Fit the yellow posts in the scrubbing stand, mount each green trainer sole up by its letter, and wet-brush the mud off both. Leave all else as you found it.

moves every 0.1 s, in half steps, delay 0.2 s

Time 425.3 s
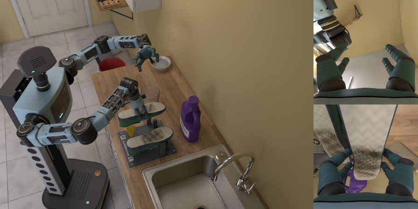C547 R483797510523597509465500594064t519462631i519542631m481545631r481458631e423755445 L491736538509486401586451515085t519551630i519450631m481450631r481550631e421771623

R500556496
R500566496503500499500
R498570496
R497570498
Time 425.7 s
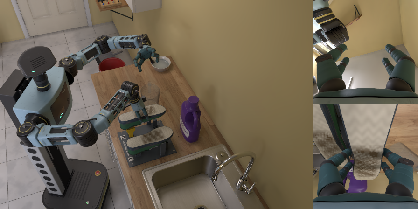C547 R483805510523597510465499594064t519462631i519542631m481545631r481458631e424759443 L491736538509486401586451515085t519551630i519450631m481450631r481550631e421771623

R495558497
R497544498e503518502
R497534498e502514501
R497526498e502512504
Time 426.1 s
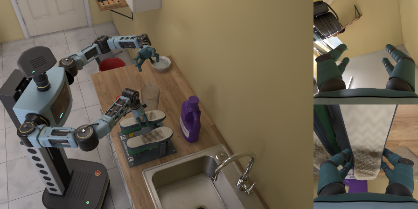C547 R484816510524597511465498593064t519462631i519542631m481545631r481458631e424765442 L491736538509486401586451515085t519551630i519450631m481450631r481550631e421771623

R495516497e502506504
hold
R497500498
hold
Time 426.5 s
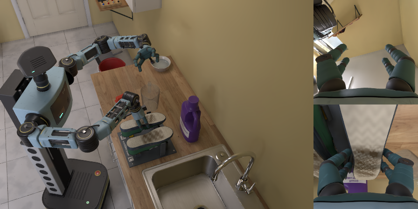C547 R483819510524597511465498593064t519462631i519542631m481545631r481458631e424766442 L491736538509486401586451515085t519551630i519450631m481450631r481550631e421771623

hold
R497498498
R497502498
R497504498
R497506498
R497496498
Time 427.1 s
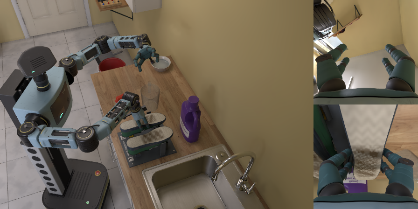C547 R484820510524597511465498593064t519462630i519542631m481545631r481458631e424766442 L491736538509486401586451515085t519551630i519450631m481450631r481550631e421771623

hold
hold
hold
hold
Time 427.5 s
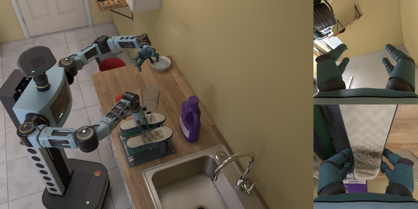C547 R483820510523597511464498593064t519462631i519542631m481545631r481458631e424766442 L491736538509486401586451515085t519551630i519450631m481450631r481550631e421771623

hold
R497500498t500521496i500466493m500465494r500533493
Rt500508499i500486499m500486499r500513499
Rt500499500i500501500m500501500r500499500
Rt500497500i500503500m500503500r500497500
Rt500496500i500504500m500504500r500496500
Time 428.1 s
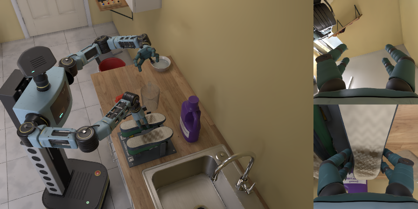C547 R483820510523597511464498593066t519460630i519543631m481546631r481457631e424766442 L491736538509486401586451515085t519551630i519450631m481450631r481550631e421771623

Rt500485500i500512500m500511500r500488500
Rt500484500i500512500m500512500r500487500
Rt500491500i500507500m500508500r500493500
Rt500499500i500501500m500499500r500499500
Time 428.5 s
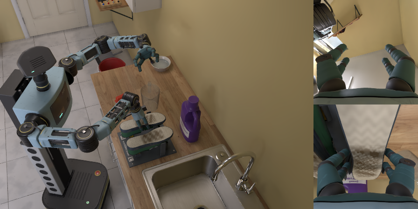C547 R483820510524597511464498593085t519450631i519552631m481554631r481449631e424766442 L491736538509486401586451515085t519551630i519450631m481450631r481550631e421771623

Ri500498500m500495500
hold
hold
hold
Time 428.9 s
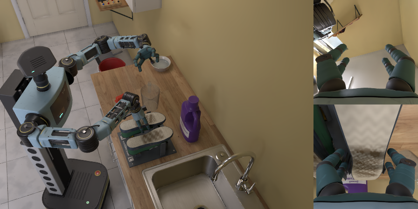C547 R483820510524597511465498593093t519445631i519555631m481556631r481445631e424766442 L491736538509486401586451515085t519551630i519450631m481450631r481550631e421771623

R497492498 L490512497512508500500t500494501i500505500m500505500r500495500
R497484498 L483530497526516499500t500486501i500512500m500512500r500487500
R497472498 L471558498547528499500i500512500m500512500
R497464498 L461584503563536499500t500489500i500512500m500512500r500488500
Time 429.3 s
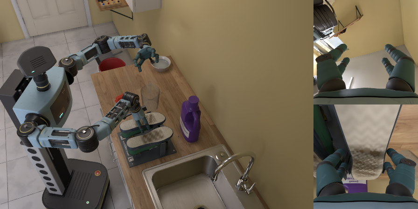C547 R483819510524597511465498593093t519445631i519554631m481554631r481445631e424766442 L490738538505491401586450509075t519545631i519454631m481454631r481545631e422771622

R498456499 L450606515573542501500t500499500i500502500m500502500r500498500
R498448499 L443620527576542500500t500492499i500512499m500512499r500488499
R497448498 L437628542572540500500t500495500i500505500m500505500r500495500
R497454498 L434628555564538500500i500505500m500505500
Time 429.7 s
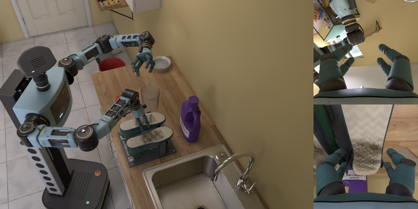C547 R483814510524597511465498593093t519445631i519554631m481554631r481445631e424764442 L483752539487522403585452477057t519536631i519463631m481463631r481536631e424768620

R497462498 L432628562557534501500t500492498i500511498m500511498r500489498
R497472498 L432628567553532500500t499500500i500501500m500501500r500500501
R497482498 L431626571548528500500t500502500m500498500r500502500e469508526
L430626573544528500500r500505501
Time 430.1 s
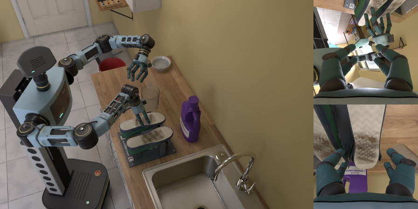C547 R483806510524597511465498593093t519445631i519554631m481554631r481445631e424760443 L471777550467557424575467443038t519527630i519473630m481474630r481526630e422768621

L429624575542526499500
L429624575541526501500
L432620574539524500500
L436614572537522500500
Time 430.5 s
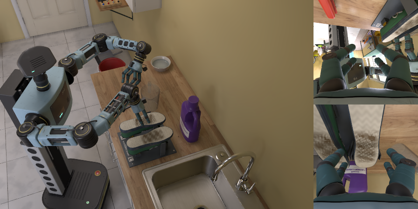C547 R483805510524597511465498593093t519445631i519554631m481554631r481445631e424760443 L460798563458573446566483427045t519531631i519470631m481469631r481531631e416771627

L446596559531518499500
L458572545523514500500
L473542526
hold
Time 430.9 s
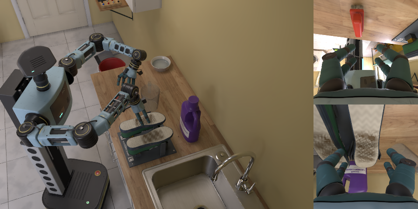C547 R483805510524597511465498593093t519445631i519554631m481554631r481445631e424760443 L451815574453581464557497418046t519531631i519469631m481469631r481531631e409773630

hold
hold
hold
L494514499
L490530497
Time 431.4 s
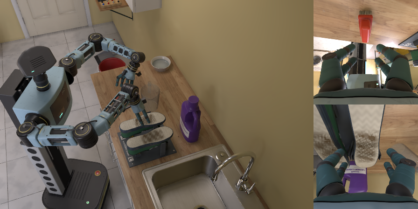C547 R483805510524597511465498593093t519445631i519554631m481554631r481445631e424760443 L450818576453582467556499417046t519531631i519469631m481469631r481531631e409773631

L489550496503502499500
L487562495
L489564496
L492562498
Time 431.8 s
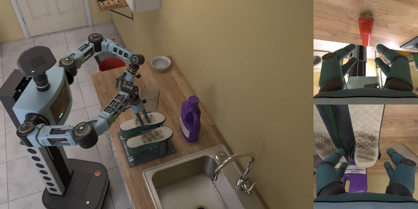C547 R483805510524597511465498593093t519445631i519554631m481554631r481445631e424760443 L449825576452582468555500417046t519531631i519469631m481469631r481531631e408774631

L495554497
L497546498
L497530498
hold
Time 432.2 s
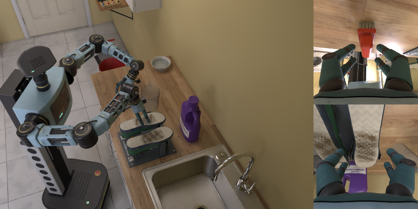C547 R483805510524597511465498593093t519445631i519554631m481554631r481445631e424760443 L448835576452582469555500417046t519531631i519469631m481469631r481531631e409776631

hold
Lt500495500i500505500m500505500r500495500
L498498499
Lt500495500r500495500
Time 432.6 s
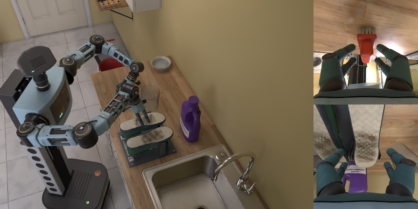C547 R483805510524597511465498593093t519445631i519554631m481554631r481445631e424760443 L448837575452582469555500417044t519530631i519470631m481469631r481530631e409777630

Lt500495500i500505500m500505500r500495500
Lt500495500i500505500m500505500r500495500
Lt500495500r500495500
Lt500495500i500505500m500504500r500495500
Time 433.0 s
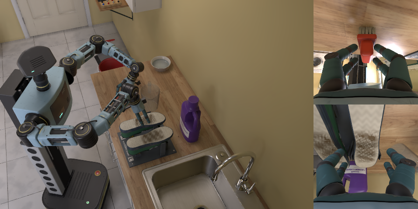C547 R483805510524597511465498593093t519445631i519554631m481554631r481445631e424760443 L448837576452582469555500417031t519523631i519476631m481475631r481524631e409777630

Lt500495500i500504500m500504500r500495500
Lt500495500i500504500m500504500r500495500
Lt500501500i500499500m500504500r500494500
Lt500495498i500508497m500507498r500492497
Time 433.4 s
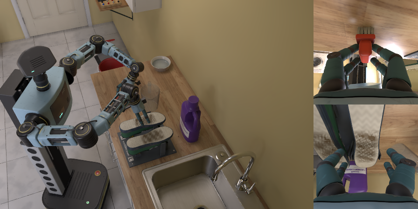C547 R483805510524597511465498593093t519445631i519554631m481554631r481445631e424760443 L448837576452582469555500417023t519519631i519479631m481479631r481520631e409777630

Lt500485494i500524490m500522491r500478490
Lt500476489i500536481m500535481r500465480
Lt500474486i500539477m500538477r500463476
Lr500463477
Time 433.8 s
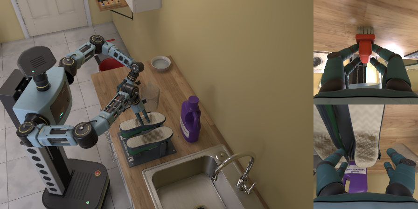C547 R483805510524597511465498593093t519445631i519554631m481554631r481445631e424760443 L448837576452582469555500417021t519518631i519480631m481481631r481517631e409777630

Lm500537478
Lt500474487
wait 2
L498476499500498500500
L502448501500496500500
L511410504505482499500
L522384506511464497500
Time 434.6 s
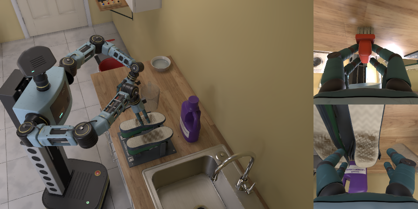C547 R483805510524597511465498593093t519445631i519554631m481554631r481445631e424760443 L448835576453582468556500417021t519518630i519480631m481481631r481517631e408776631

L531376506518442497500
L538380506521424496500
L543390509524414495500
L549398514524408495500
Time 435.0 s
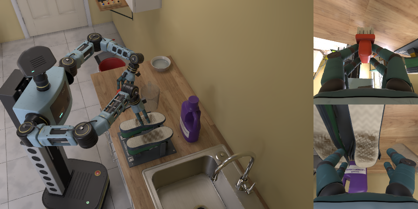C547 R483805510524597511465498593093t519445631i519554631m481554631r481445631e424760443 L453817577462585465573504431021t519518630i519480631m481481631r481517631e405772632

L557408530522406494500
L564418548520406493500
L573430570517406494500
L582440591516406493500
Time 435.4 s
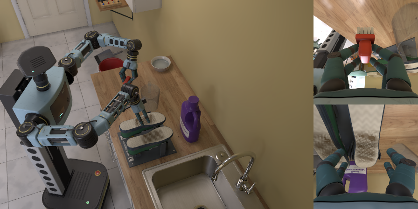C547 R483805510524597511465498593093t519445631i519554631m481554631r481445631e424760443 L461803579482591462596507471021t519518630i519480631m481481631r481517631e404770633

L588454608511410493500e508486493
L590466621509414492500e511484493
L589478630508418491500
L588490636506420490500
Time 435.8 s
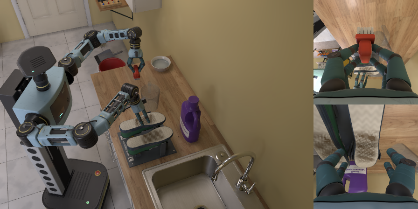C547 R483805510524597511465498593093t519445631i519554631m481554631r481445631e424760443 L477792595507594467595504530021t519518630i519480631m481481631r481517631e405768633

L585504638503418486500
L579518640502414485500
L570534639501410482500
L562546637498408480500
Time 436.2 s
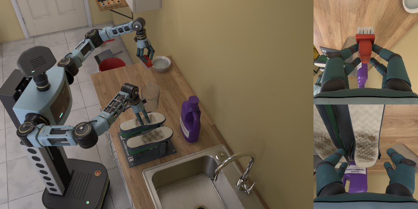C547 R483805510524597511465498593093t519445631i519554631m481554631r481445631e424760443 L491790615523594475575499566021t519518630i519480631m481481631r481517631e407767632

L553558632497406477500
L547570628495406476500
L536578622493406475500
L529582614493410475500
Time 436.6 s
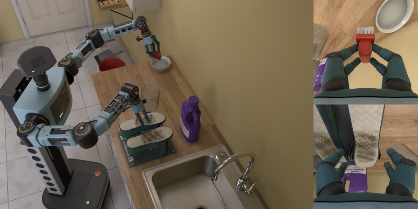C547 R483805510524597511465498593093t519445631i519554631m481554631r481445631e424760443 L504798641543590492526496596021t519518630i519480631m481481631r481517631e407769632

L521574593495424476500
L513560570497442482500
L506538542498464487500
hold
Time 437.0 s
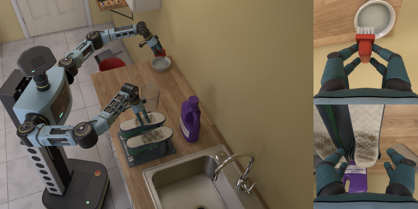C547 R483805510524597511465498593093t519445631i519554631m481554631r481445631e424760443 L510811659553584512478500597021t519518630i519480631m481481631r481517631e406771632

hold
hold
hold
L497514498
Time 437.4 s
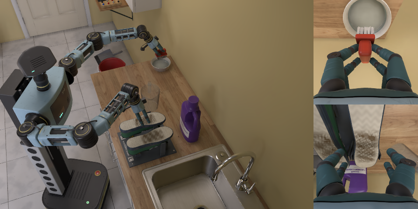C547 R483805510524597511465498593093t519445631i519554631m481554631r481445631e424760443 L511814663555582517467502594021t519518630i519480631m481481631r481517631e406772632

L497530498
L496548500
L496556500
L495564501503500499500
